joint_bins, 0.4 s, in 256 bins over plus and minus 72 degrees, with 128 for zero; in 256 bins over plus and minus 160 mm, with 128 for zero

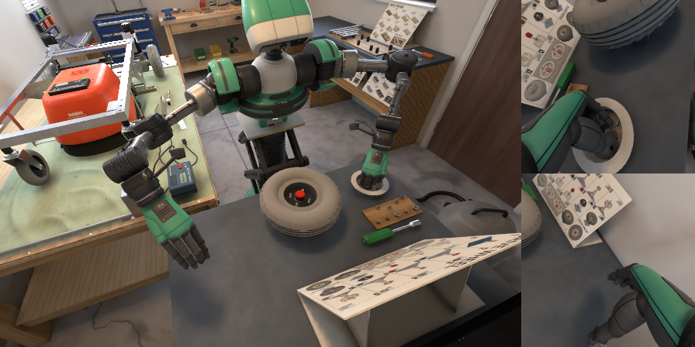R joints 76 65 -44 74 89 -78 -25, 584 -436 194, 0 0 -100, 89 46 0, 95, tips 15 -8 124, 21 102 126, 4 102 125, -12 103 122, -27 100 104. L joints 95 67 -100 116 84 -52 6, 452 182 25, -16 8 -98, -70 70 17, 1, tips 15 -35 124, 16 -58 126, 7 -44 74, -10 -40 66, -22 -39 60. Torso joints 231. Base. Camera 939 -349 690, -70 20 -69, 34 94 -7

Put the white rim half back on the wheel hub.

128 128 128 128 128 128 128 253 128 128 128 128 128 128 128 128 128 128 128 128 128 128 128 128 128 128 128 128 128 128 4 128 128 128 128 128 128 128 128 128 128 128 128 128 128 128 128 128 128 128
